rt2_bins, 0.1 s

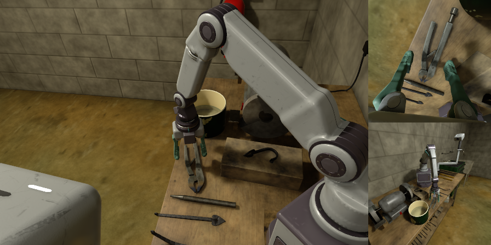R 413 76 56, -1 0 -100, -48 -88 1, 70. Camera -63 363 698, 64 -37 -68, -55 -83 -6

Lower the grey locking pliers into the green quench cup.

0 127 128 125 128 128 128 76
